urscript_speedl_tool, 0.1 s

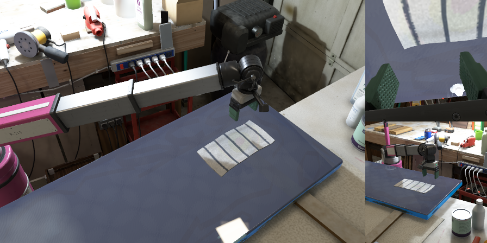R 228 834 895, 1 100 0, -81 0 -59, 82. Camera 1867, 1 71 71, 100 -1 0

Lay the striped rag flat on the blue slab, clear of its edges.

speedl(in_tool([-0.226, -0.001, -0.066, 0.00, 0.00, 0.00]), a=5)
rq_move(0)
